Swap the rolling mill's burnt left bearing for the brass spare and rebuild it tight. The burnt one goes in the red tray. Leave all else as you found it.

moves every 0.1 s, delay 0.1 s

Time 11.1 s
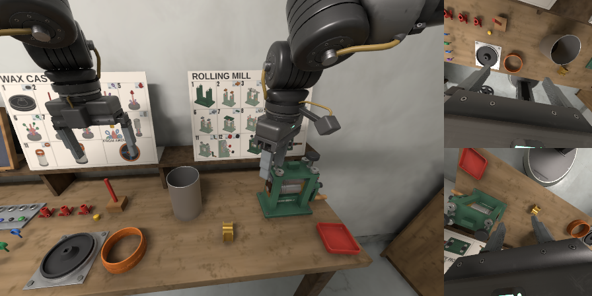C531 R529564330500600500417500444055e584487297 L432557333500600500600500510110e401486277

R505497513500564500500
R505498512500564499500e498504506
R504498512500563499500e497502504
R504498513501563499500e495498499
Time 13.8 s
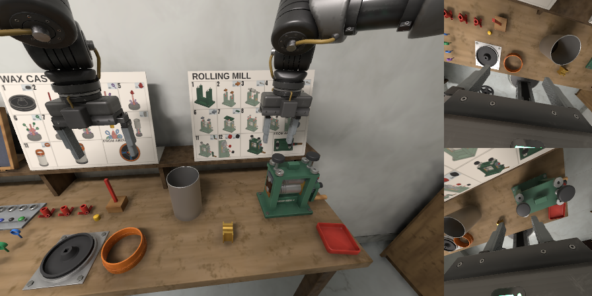C531 R538559355500600500600500495055e576490303 L432557333500600500600500510110e401486277

R507512502500506500500
R510518504500509500500
R509523503500510500500
R507526502500510500500
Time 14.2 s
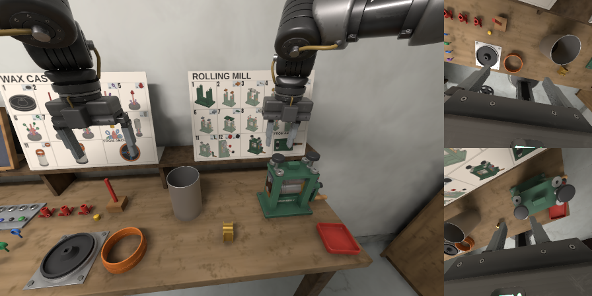C531 R540563355500600500599500488048e579492305 L432557333500600500600500510110e401486277

R503526501
R501523500
R500517500
R500510500e506510507
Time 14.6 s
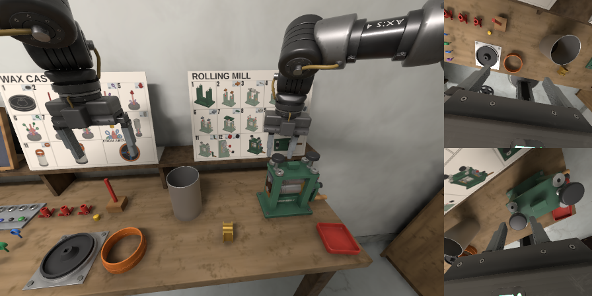C531 R542573356500600500598500480048e584497309 L432557333500600500600500510110e401486277

R500504500
hold
hold
R500500500500501500478
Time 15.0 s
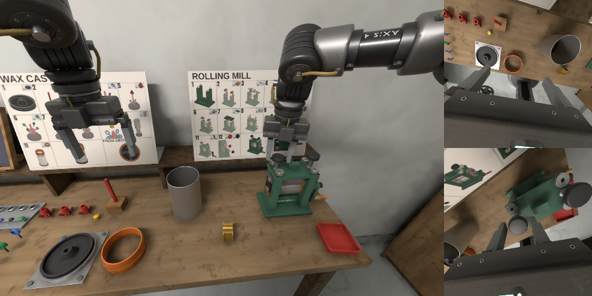C531 R542576356500600500598500480048e585500311 L432557333500600500600500510110e401486277

hold
hold
hold
hold
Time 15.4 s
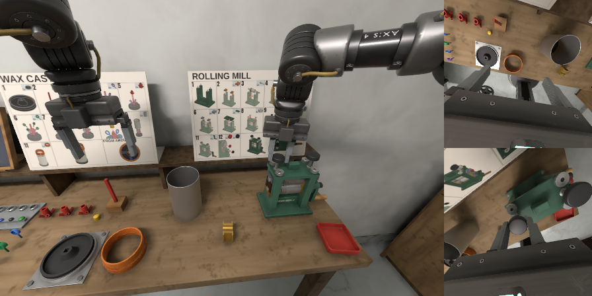C531 R542576356500600500598500479035e585500311 L432557333500600500600500510110e401486277

hold
R500500500500475500500
R500500500500450500500
R500500500500434500500e495490492
R500500500500433500500
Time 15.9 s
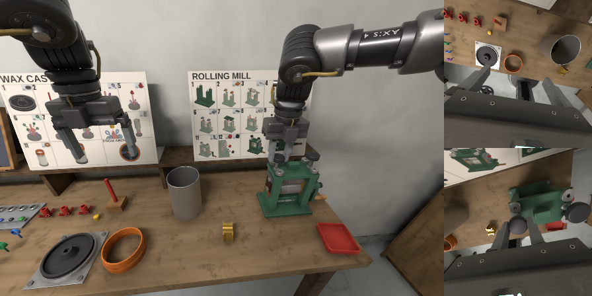C531 R542576356500600500598500519035e585499310 L432557333500600500600500510110e401486277

R500500500500432500500
R500500500500433500500
R500500500500433500500e499496497
R500500500500433500500e501501500
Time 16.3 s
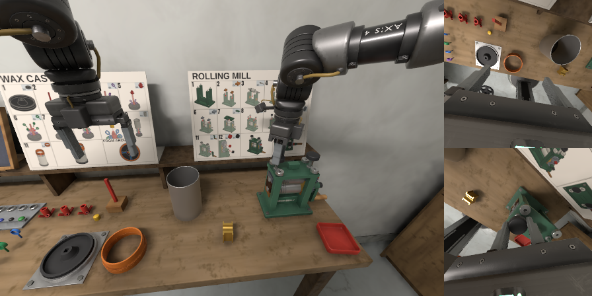C531 R542576356500600500545500589035e583496308 L432557333500600500600500510110e401486277

R500500500500434500500
R500500500500433500500e501501500
R500500500500433500500e501501501
R500500500500433500500e501501502
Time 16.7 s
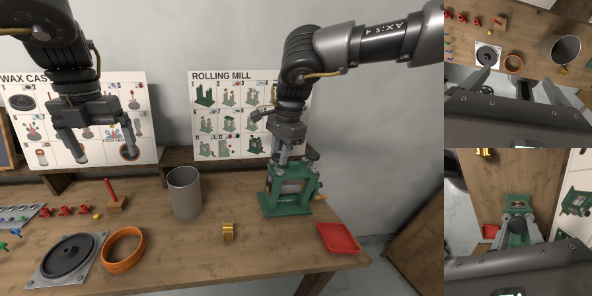C531 R542576356500600500458500591035e583495307 L432556333500600500600500510110e401486277

R500500500500433500500
R500500500500433500500e499499500
R500500500500433500500e499500500
R500500500499433500500e500501501
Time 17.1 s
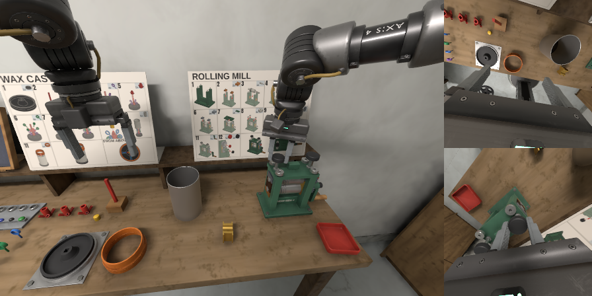C531 R542576356500600500403500524035e583495307 L432557333500600500600500510110e401486277

R500500500500433500500e500501501
R500500500500433500500
R500500500500432500500e500501501
R500500500500433500500
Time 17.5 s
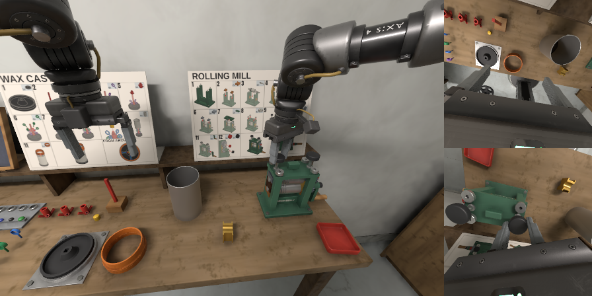C531 R542576356500600500421500439035e583495307 L432557333500600500600500510110e401486277

R500500500500433500500e501502502
R500500500500433500500
R500500500500433500500e501502501
R500500500500433500500
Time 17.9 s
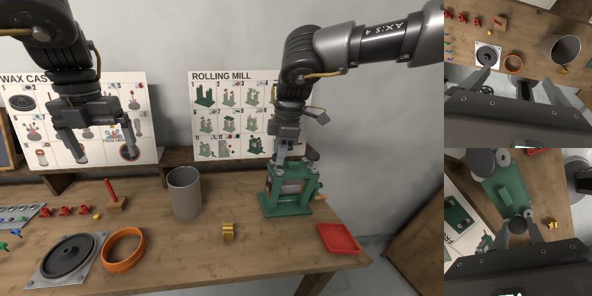C531 R542576356500600500510500400035e583495307 L432557333500600500600500510110e401486277

R500500500500433500500e501502501
R500500500500438500500
R500500500500458500500
hold
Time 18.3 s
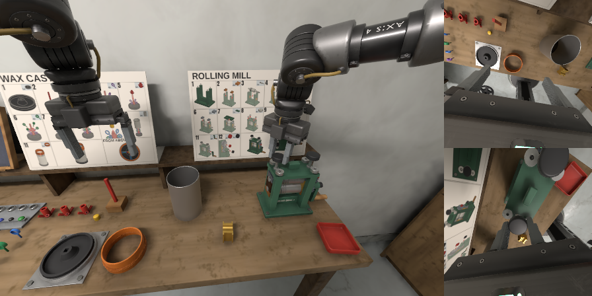C531 R542576356500600500575500433035e583495307 L432556333500600500600500510110e401486277

R500500500500496500500
hold
hold
R500500500500500500513
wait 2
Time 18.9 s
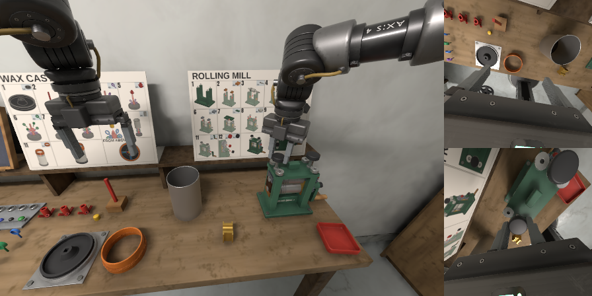C531 R542576356500600500580500440035e582494306 L432556333500600500600500510110e401486277

hold
hold
hold
R500500500500514500500
R500500500500537500500
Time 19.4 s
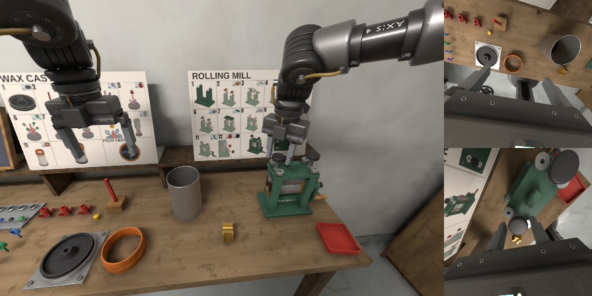C531 R542576356500600500580500440048e582494306 L432556333500600500600500510110e401486277

R500500500500557500500
R500500500500565500500
R500500500500567500500e504506505
R500500499500567500500e502502502
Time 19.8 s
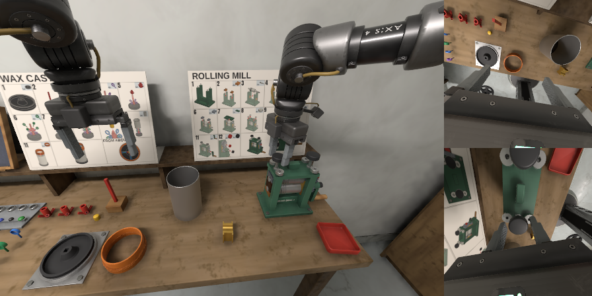C531 R542576356500600500528500404048e584497309 L432556333500600500600500510110e401486277

R500500499500567500500e501500500
R500500499500567500500e501501500
R500500500500567500500e500500500
R500500500501567500500e500500500
